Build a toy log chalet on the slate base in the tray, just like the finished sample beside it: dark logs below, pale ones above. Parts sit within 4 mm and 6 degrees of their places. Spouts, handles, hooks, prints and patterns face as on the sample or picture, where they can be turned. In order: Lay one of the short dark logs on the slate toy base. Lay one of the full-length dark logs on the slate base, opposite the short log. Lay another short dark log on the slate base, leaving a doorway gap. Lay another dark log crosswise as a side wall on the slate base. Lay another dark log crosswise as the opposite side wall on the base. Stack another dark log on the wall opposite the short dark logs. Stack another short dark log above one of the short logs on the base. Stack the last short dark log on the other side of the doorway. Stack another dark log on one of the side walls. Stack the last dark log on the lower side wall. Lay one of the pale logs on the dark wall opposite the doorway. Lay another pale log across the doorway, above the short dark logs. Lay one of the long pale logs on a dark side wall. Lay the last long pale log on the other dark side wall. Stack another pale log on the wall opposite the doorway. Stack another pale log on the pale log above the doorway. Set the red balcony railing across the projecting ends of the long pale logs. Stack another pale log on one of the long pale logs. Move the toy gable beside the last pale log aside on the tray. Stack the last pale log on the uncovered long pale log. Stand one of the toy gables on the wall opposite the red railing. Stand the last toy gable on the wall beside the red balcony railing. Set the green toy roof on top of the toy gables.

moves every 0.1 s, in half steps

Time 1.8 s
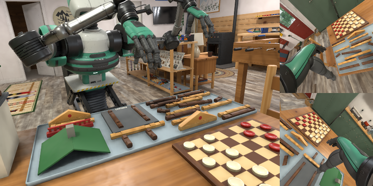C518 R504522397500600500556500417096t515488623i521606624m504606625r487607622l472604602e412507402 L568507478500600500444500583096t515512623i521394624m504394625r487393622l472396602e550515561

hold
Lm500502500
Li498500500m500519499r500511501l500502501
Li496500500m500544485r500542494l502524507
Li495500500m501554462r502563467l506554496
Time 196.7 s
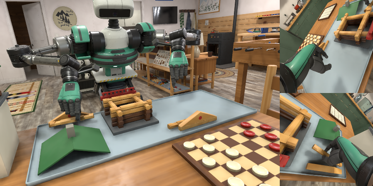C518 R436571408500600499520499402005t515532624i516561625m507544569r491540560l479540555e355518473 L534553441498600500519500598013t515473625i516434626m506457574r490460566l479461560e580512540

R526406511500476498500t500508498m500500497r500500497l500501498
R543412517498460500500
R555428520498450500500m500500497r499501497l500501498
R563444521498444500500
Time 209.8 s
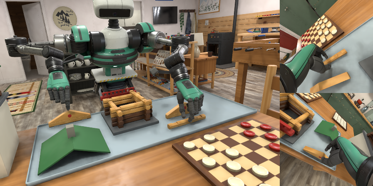C518 R424563417500600499540499408014t515527624i515567626m506544574r490540566l479539560e344507489 L539577402498600500459499591011t515472624i515434625m506456574r491460566l479461560e554519507

L500516500t501494499i501506499m500500497r499500498l500500498
L500508500t500501500i500500501m500500501r499500500l500501500
Lm500500501r500500501
L500500500t499505501l500500501
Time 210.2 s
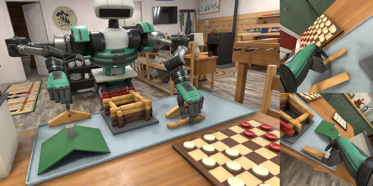C518 R424563417500600499540499408014t515527624i515567626m506544574r490540566l479539560e344507489 L539578402498600500459499591012t515472624i515434626m506456574r490460566l479461560e554520507

Lt500502500
hold
Lt500496500i500505500
Lt500495500i500507499
Lt500495500i500508499
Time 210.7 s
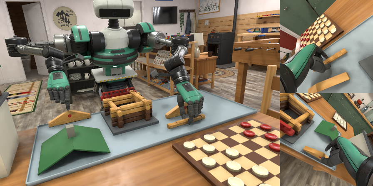C518 R424563417500600499540499408014t515527624i515567626m506544574r490540566l479539560e344507489 L539578402498600500459499591007t515470624i515439626m506456574r490460566l478461560e554520507

Lt500495500
Lt501496499i501504499
Lt501492497i502508497m500500497r500500497l501500498
L500498502t501492497i502509497
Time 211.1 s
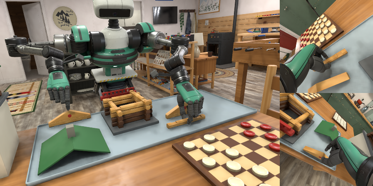C518 R424563417500600499540499408014t515527624i515567626m506544574r490540566l479539560e344507489 L539578402498600500459499591006t515469624i516440625m506456572r490460564l479461559e554520507

L500486502t501491497i501510497m500500497r500500497l501500497
L500466500m500500497r500500497e506480499
L496438501500502500500m500500497r500500497l501500497e508466500
L487416503500508500500t501491498m500500497r500500497
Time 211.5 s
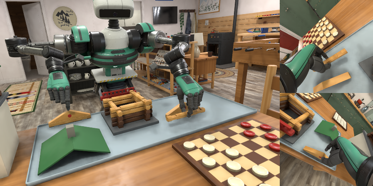C518 R424563417500600500540499408014t515527624i515567626m506544574r490540566l479539560e344508489 L538569402498600500461499592006t515469624i516440625m506456569r490460561l479461555e555517507

L466406506500522500500
L446414510500536500500m500500497r500499497l500500498
L431432512500546500500
L423452512500550500500m500500497l500499498
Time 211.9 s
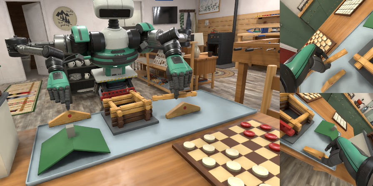C518 R424563417500600499540499408014t515527624i515567626m506544574r490540566l479539560e344508489 L526552405499600500488500599006t515469624i516441625m507456566r491459558l479461553e557510508

L419468513500554502500m500500497r499499498e495490495
L417476513500556502500
L414486514500556502500
L414494514500556502500m500499499r500498499l500499499
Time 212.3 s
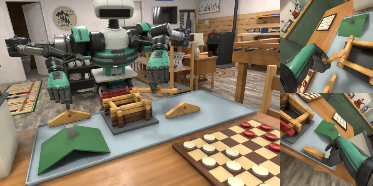C518 R424563417500600499540499408014t515527624i515567626m506544574r490540566l479539560e344508489 L510548407498600499524501597006t515469624i516441625m507456563r490459557l479460552e554510506

L415500512500556502500
L417502513500556500500
L416508515498556500500
L416512515498556501500
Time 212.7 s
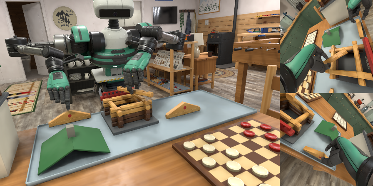C518 R424563417500600499540499408014t515527624i515567626m506544574r490540566l479539560e344508489 L492548410497600499562502579006t515469624i516441625m507455562r490457556l478459551e547513502

L419516513500554502500
L423520512500550500500
L436522511498544500500
L451524509498534501500e458506486
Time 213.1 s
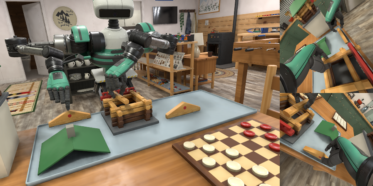C518 R424563417500600499540499408014t515527624i515567626m506544574r490540566l479539560e344508489 L475553412497600500586503551006t515469624i516441625m507455562r490457556l478459551e535517497

L470520505500522502500e473500491
L485516503500512500500e484498496
L494510501
hold
